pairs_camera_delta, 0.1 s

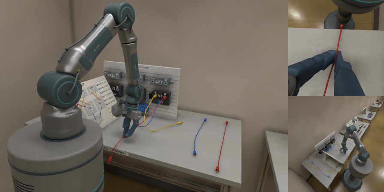R -96 213 1143, -19 98 10, -77 -22 60, 2. Base. Camera 593, 3 -95 -31

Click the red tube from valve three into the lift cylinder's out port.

position x=+1 y=-14 z=-5 rotation rx=-0.1 ry=+0.0 rz=+0.0 grip=-2
